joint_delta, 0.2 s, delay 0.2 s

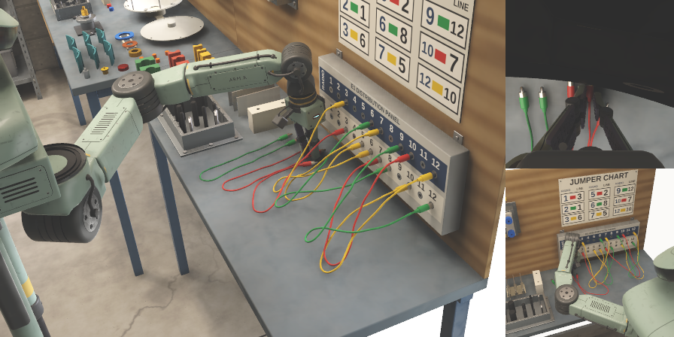R joints -53 96 83 84 -91 -91 -36, 823 114 20, 13 1 -99, 8 -100 0, 11. Torso joints 604. Base. Camera 177 -955 829, 34 75 -56, 88 -46 -9

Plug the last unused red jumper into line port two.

R500505494499495494500489 B500500500
